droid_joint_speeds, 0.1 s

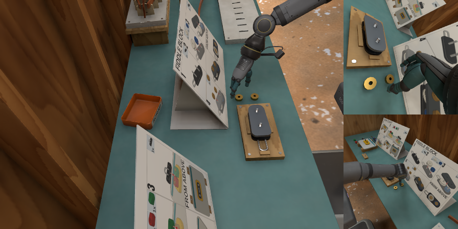R joints 59 37 53 98 4 37 -62, 532 -49 53, 0 0 -100, 75 66 0, 42, tips 13 2 105, 13 77 106, 5 37 62. Torso joints 463. Base. Camera 675 615 724, 10 -65 -76, -99 -1 -12

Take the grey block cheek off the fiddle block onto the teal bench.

[-0.57, -0.99, -0.22, 0.80, 0.21, -0.78, 1.40, 0.39, 0.000, 0.000, 0.000, 0.000, 0.000, 0.000, 0.000, 0.000, 0.000, 0.000, 0.000, 0.000, 0.00]
